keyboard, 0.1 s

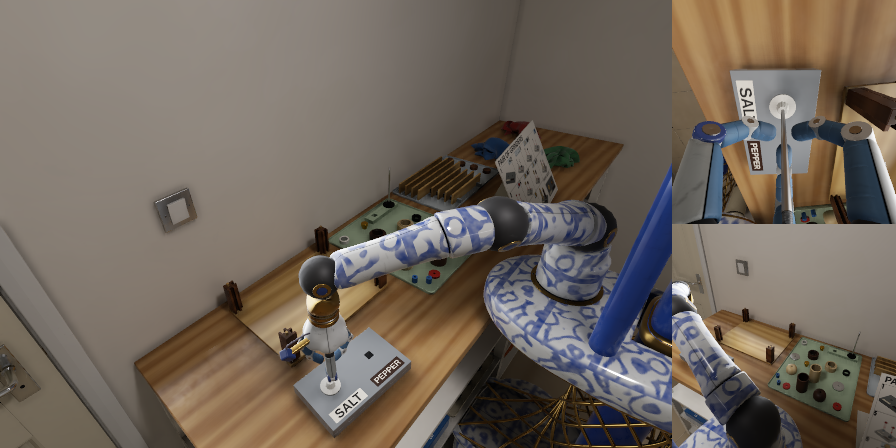R -59 702 507, -2 100 2, -18 -3 98, 19, tips 0 -18 132, 15 9 132, -15 9 133. Base. Camera 812, -3 56 83, 100 6 0

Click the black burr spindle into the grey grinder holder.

> r18
